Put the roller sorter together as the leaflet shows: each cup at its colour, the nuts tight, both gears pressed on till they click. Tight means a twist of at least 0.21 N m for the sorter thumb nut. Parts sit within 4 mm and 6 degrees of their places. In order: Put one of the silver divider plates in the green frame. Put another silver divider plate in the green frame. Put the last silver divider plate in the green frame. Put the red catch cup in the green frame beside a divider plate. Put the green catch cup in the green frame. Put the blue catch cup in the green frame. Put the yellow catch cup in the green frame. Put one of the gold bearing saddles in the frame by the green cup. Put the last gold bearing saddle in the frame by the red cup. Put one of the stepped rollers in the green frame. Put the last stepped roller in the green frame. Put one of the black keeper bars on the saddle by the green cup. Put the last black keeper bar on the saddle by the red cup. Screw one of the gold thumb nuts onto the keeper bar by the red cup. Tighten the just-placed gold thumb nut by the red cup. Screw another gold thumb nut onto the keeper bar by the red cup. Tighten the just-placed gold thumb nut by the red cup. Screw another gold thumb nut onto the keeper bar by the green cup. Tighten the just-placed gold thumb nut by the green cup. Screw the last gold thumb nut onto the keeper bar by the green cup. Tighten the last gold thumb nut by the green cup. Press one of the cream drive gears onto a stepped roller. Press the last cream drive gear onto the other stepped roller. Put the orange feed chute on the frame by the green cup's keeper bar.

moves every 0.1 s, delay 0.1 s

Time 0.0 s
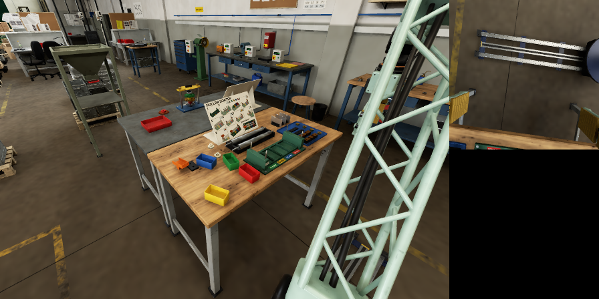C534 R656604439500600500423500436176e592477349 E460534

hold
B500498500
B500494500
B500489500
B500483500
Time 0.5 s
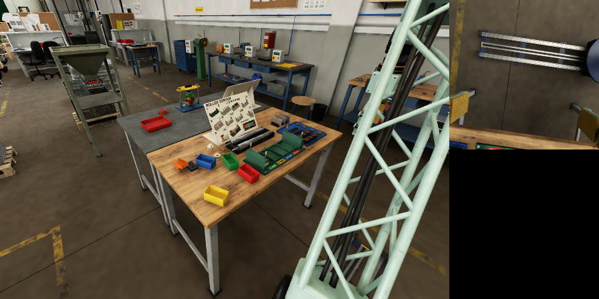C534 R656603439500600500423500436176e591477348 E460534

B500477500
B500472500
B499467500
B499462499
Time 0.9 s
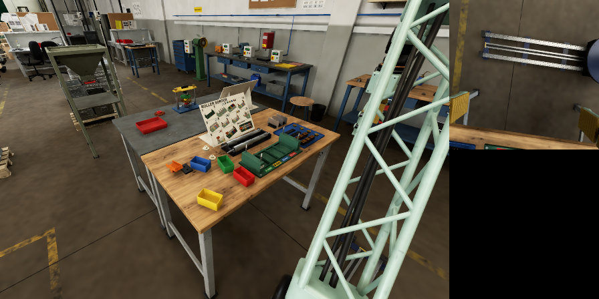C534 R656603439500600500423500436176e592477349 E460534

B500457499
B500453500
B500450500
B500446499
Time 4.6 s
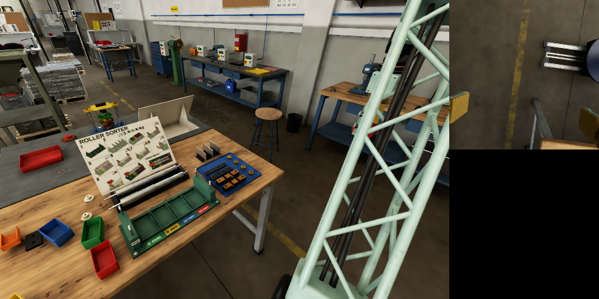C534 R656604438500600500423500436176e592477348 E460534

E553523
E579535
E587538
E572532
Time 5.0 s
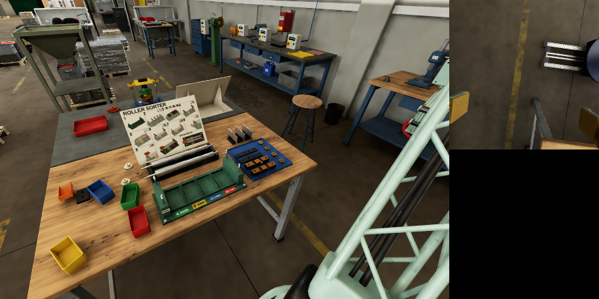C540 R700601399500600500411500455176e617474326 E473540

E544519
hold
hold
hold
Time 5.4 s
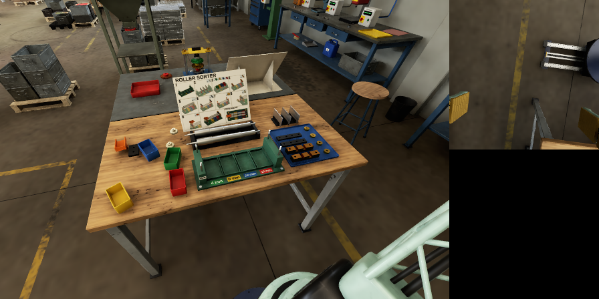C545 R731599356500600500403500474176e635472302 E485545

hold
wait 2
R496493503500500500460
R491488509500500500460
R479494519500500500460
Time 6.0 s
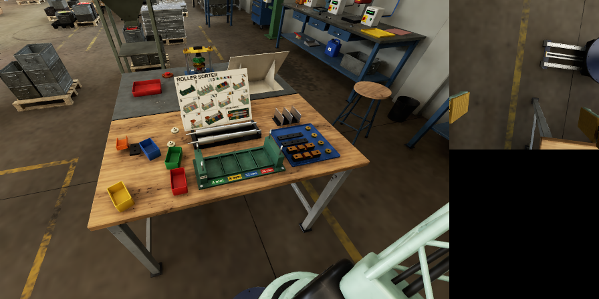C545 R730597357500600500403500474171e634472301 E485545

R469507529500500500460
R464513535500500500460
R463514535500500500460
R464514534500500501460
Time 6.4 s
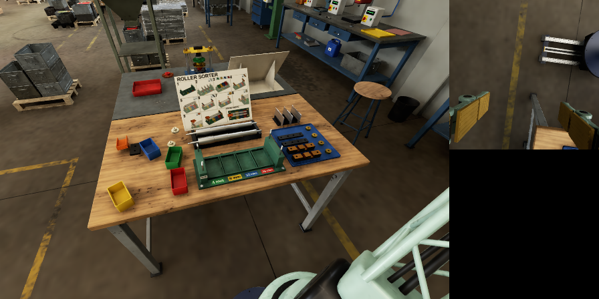C545 R714601372501600500403501474107e626469308 E485545

R464514534500500501460
R464514534501500501460
R463514535501500501460
R463514535501500501460
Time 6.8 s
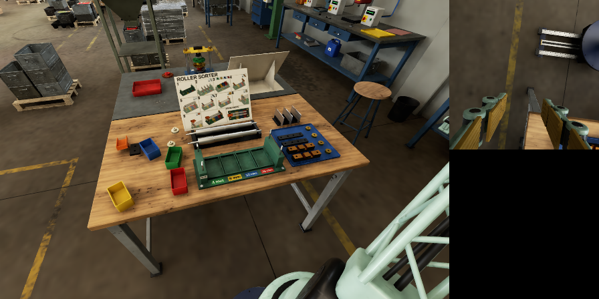C545 R698607387501600499403500475049e620470317 E485545

R464515535
R464515534
R464515534
R464514534
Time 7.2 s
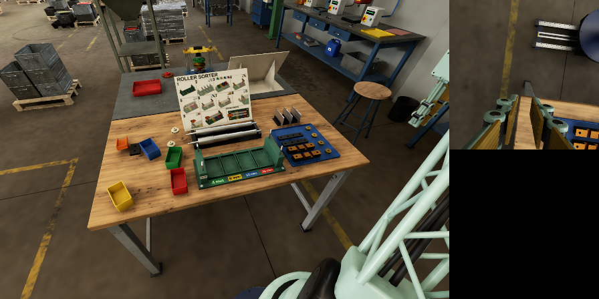C545 R682614402501600499403500475024e614471326 E485545

R464514534
R464514534
R464515535
R464514535
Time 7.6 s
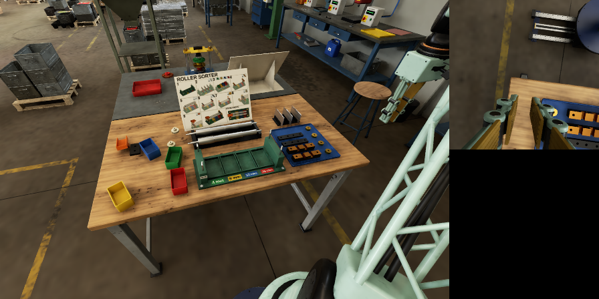C545 R668619415501600499403500475024e609474333 E485545

R464514535
R463514534
R463515534
R464514535
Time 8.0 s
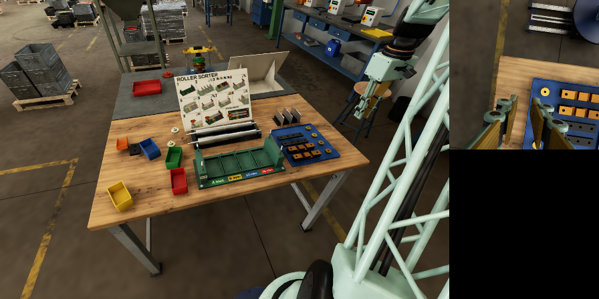C545 R652626431501600499403500475024e603478343 E485545

R465514535
R464515535
R464514535
R464515534
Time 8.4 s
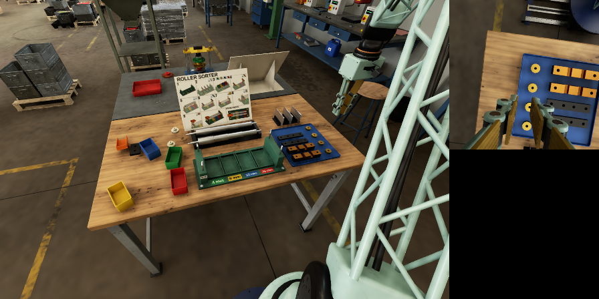C545 R634633448500600498403500475024e594485357 E485545

R464515534
R464515534
R464514535
R464514535
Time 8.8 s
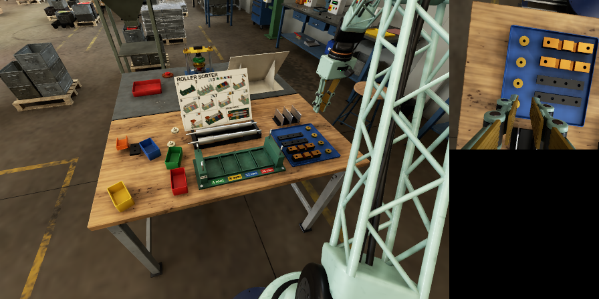C545 R617639463500600499403500475024e587493368 E485545

R464514535
R464515535
R464515534
R464515535
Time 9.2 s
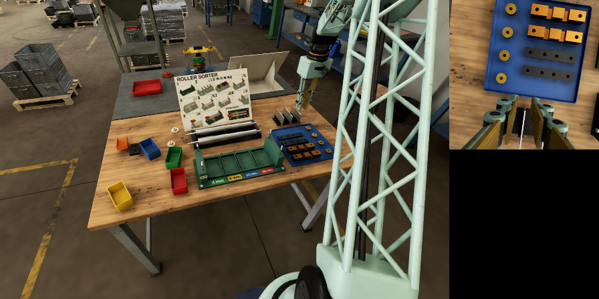C545 R601646478500600498403500474024e578504379 E485545

R465515535
R466517533
R470518529
R482519519
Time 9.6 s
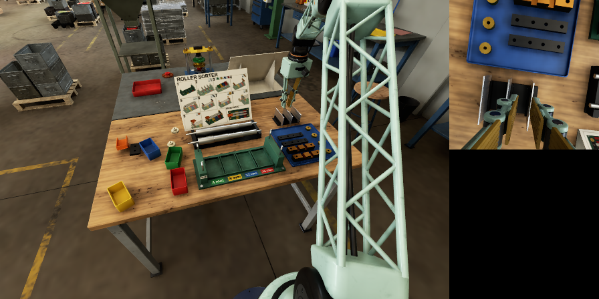C545 R587653493500600498403500475024e571516389 E485545

R493517507
R500509501
R501503500
hold
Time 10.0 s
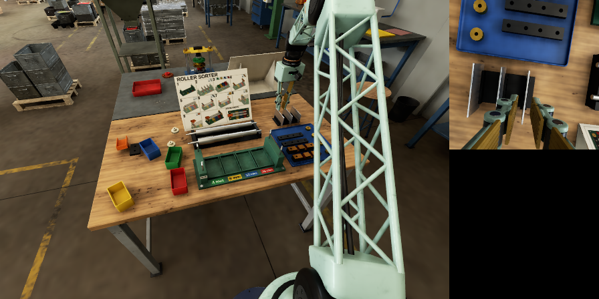C545 R584658495500600499403500474024e569519391 E485545

hold
R500506497
R500513495
R500517496
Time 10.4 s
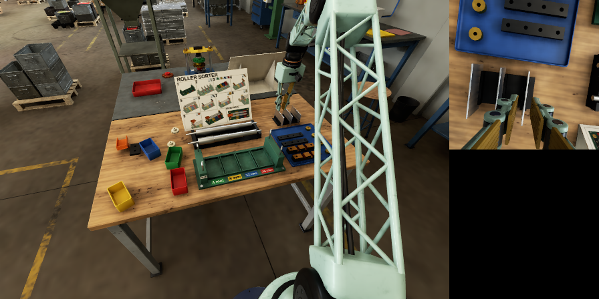C545 R584660494500600500403500474024e570519391 E485545

R500518497
R500519499
R500518500
R499515500
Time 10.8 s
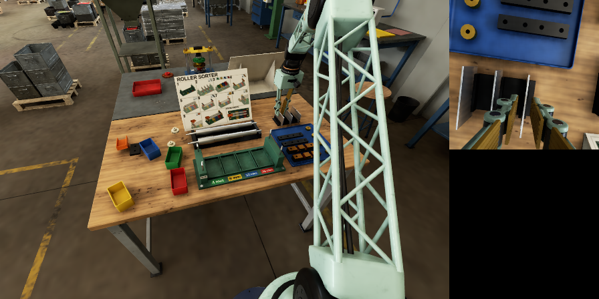C545 R584668493500600500403500474024e570522393 E485545

R499511499
R500506500
hold
hold
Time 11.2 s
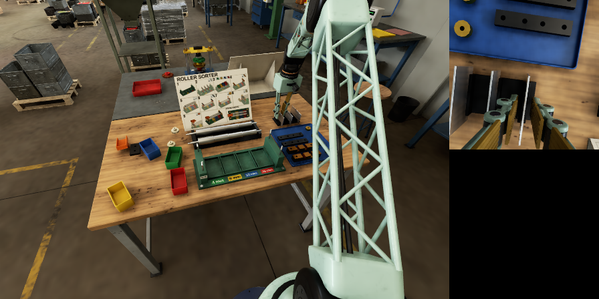C545 R584671493500600500403500474024e570524394 E485545

R500500500500500500476
hold
hold
hold
hold
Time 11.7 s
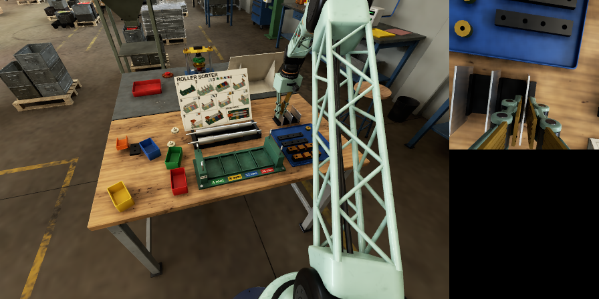C545 R584672493500600500403500474002e570524394 E485545

hold
hold
hold
R500489499
R497479497
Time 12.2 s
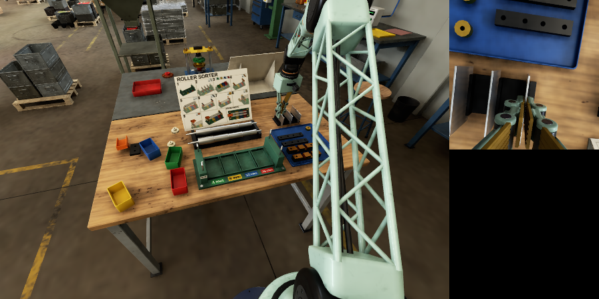C545 R584671493500600500403500474002e570524394 E485545

R488471487
R478472477
R471477467
R466486463
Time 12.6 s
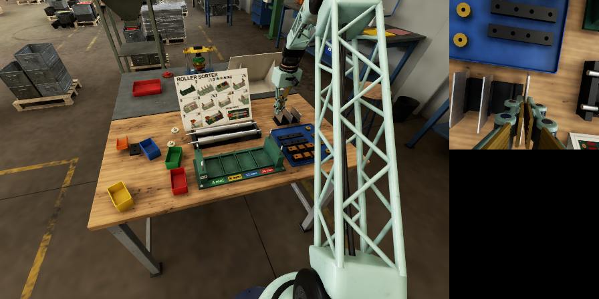C545 R576659484500600502403501475002e565508385 E485545

R463492461
R464493460
R464493460
R464495460
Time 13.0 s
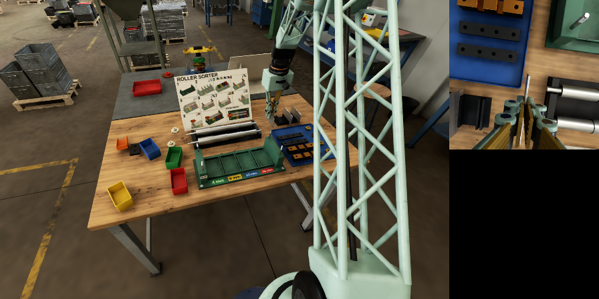C545 R562656468501600502403501475002e558497377 E485545

R463496460
R463497460
R463498460
R463500460498499501500
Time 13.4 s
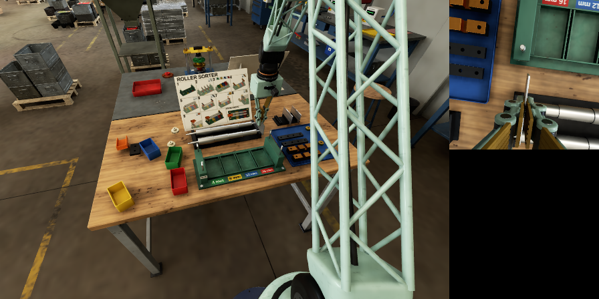C545 R544654448501600502403501475002e546484365 E485545

R463501460
R463501460
R463502461
R463503460
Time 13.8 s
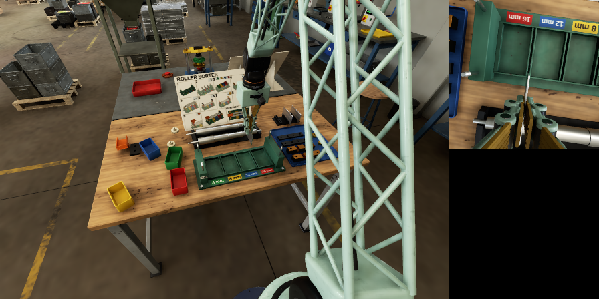C545 R528655431501600502403501474002e536477357 E485545

R463504460
R464504460
R464505461
R464506461
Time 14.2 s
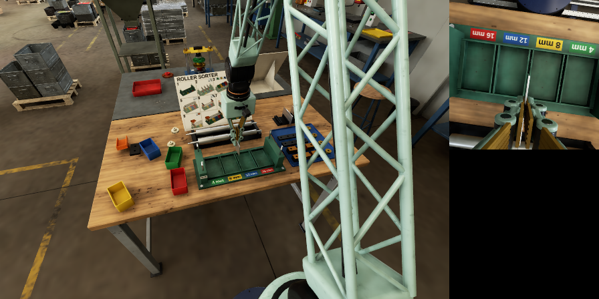C545 R514656415501600502404501474002e529474350 E485545

R467509465
R472513471
R482516482
R492517492
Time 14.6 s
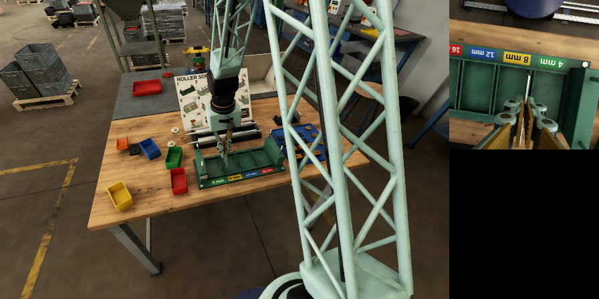C545 R500662400501600501404501474002e518473346 E485545

R499511499
R501504501
hold
hold
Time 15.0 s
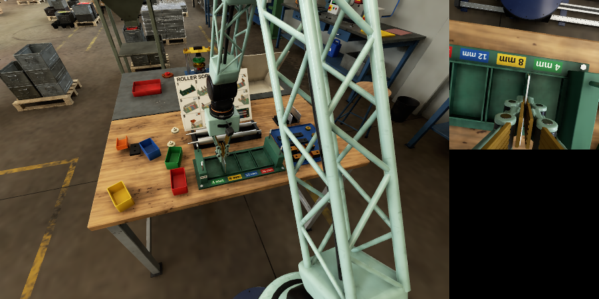C545 R500665400500600500404500474002e517475349 E485545

hold
hold
R499501500
R499503500
R499505501
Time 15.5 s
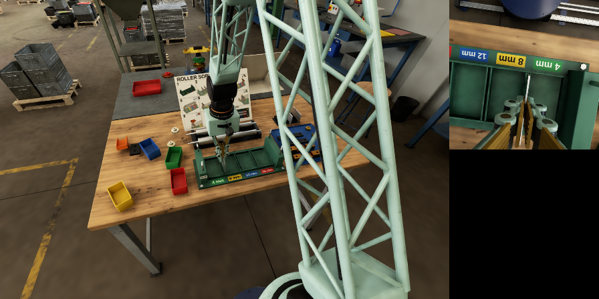C545 R499665400500600500404500474002e517475349 E485545

R500506501
R500506500
R500505500
R500505500
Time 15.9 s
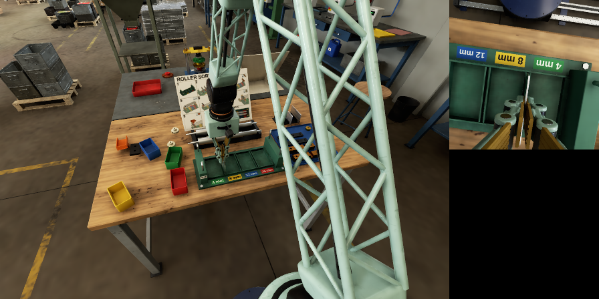C545 R499667400500600500404500474002e516477351 E485545

R500505500
R500506500
R500505500
R500504500
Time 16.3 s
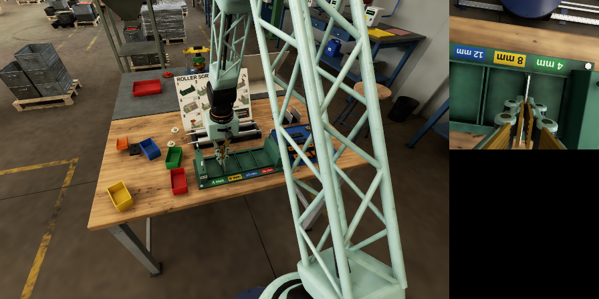C545 R499670400500600500404500474002e516478352 E485545

R500500500
hold
hold
hold
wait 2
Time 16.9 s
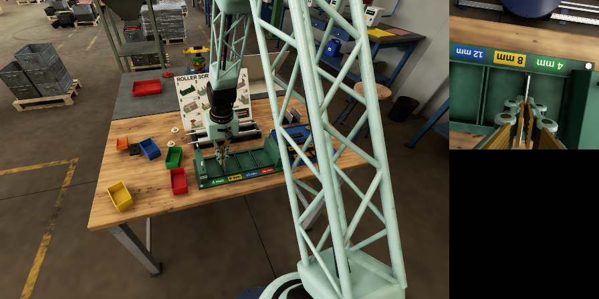C545 R499670400500600500404500474002e516478353 E485545

R500500500500500500514
hold
hold
hold
hold
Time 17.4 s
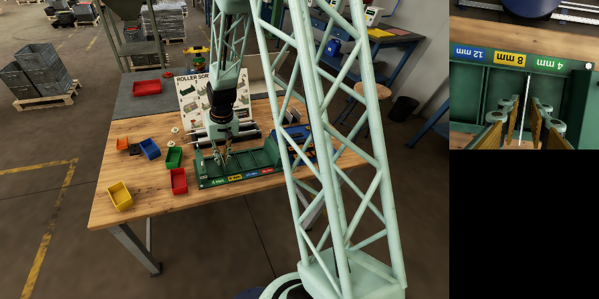C545 R499670400500600500404500474020e516478353 E485545

hold
R499497499
R500488499
R502477502500500500504
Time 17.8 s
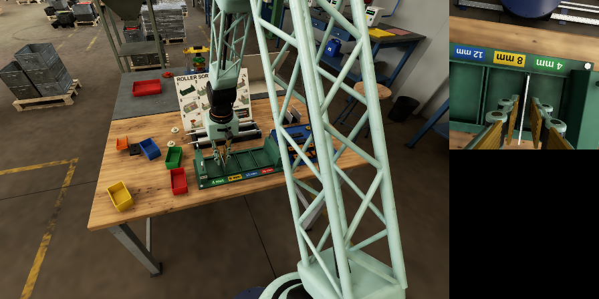C545 R499668400500600500404500474020e516477351 E485545

R507466508
R515464515
R527476526
R536492535
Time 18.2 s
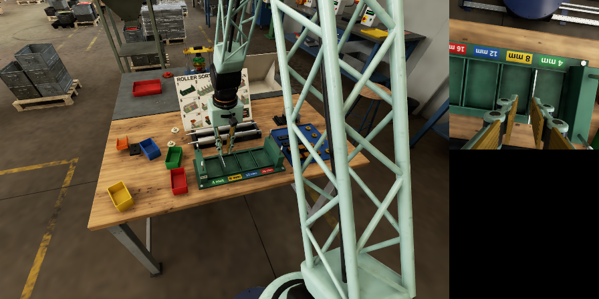C545 R504655405500600501404500474024e521471345 E485545

R539500539
R539499539
R540500539
R540501539
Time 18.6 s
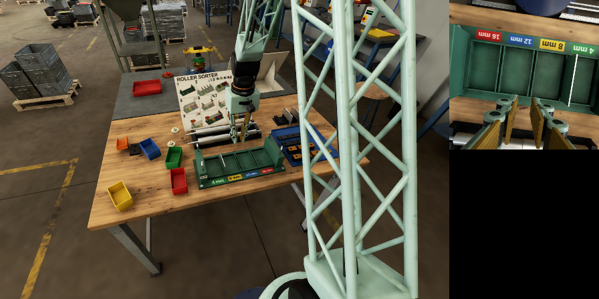C545 R523653423499600499404498474024e535475353 E485545

R540500539
R540500539
R540501539
R540500539
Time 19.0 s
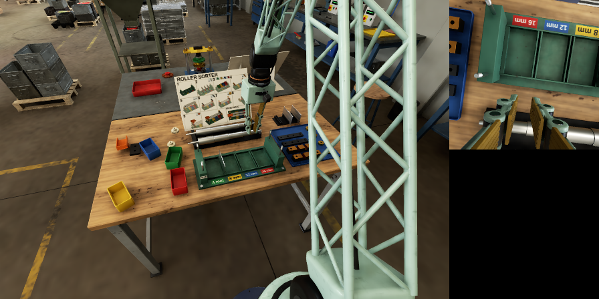C545 R538653438499600499404498474024e543480360 E485545

R540500540
R540501539
R540501539
R540501539
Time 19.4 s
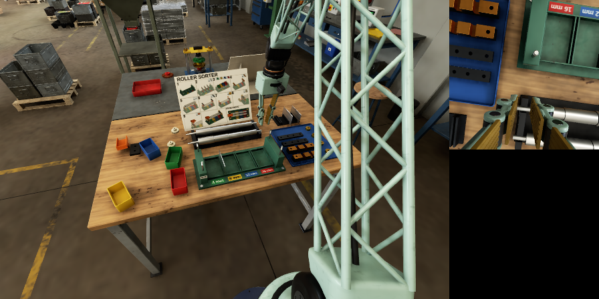C545 R558653457499600498404498474024e555490370 E485545

R540500539
R539500539
R540501539
R540501539
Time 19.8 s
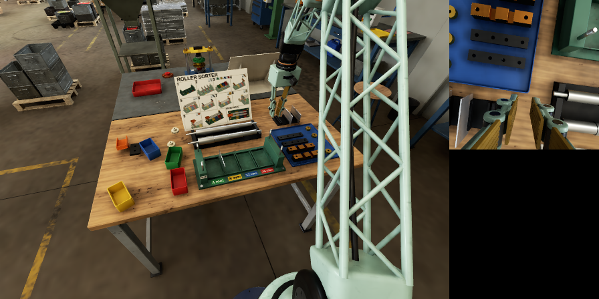C545 R573652472499600498404498474024e562497377 E485545

R540501540
R539501539
R538504538
R533507532
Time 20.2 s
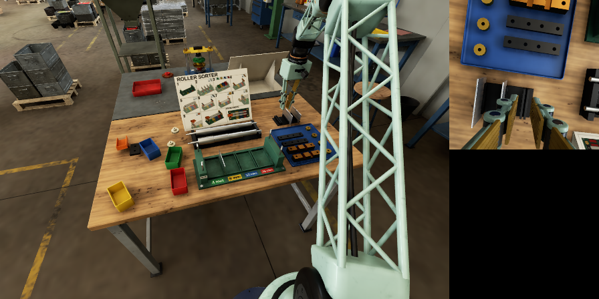C545 R590652489499600498404498474024e572511386 E485545

R521514520
R508516509
R502510503
hold
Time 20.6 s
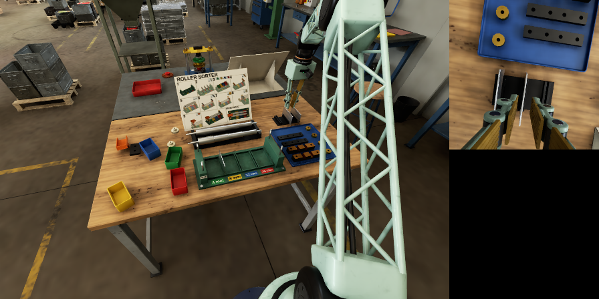C545 R597657496499600499404499474024e577523392 E485545

R500500500
hold
hold
R500507500
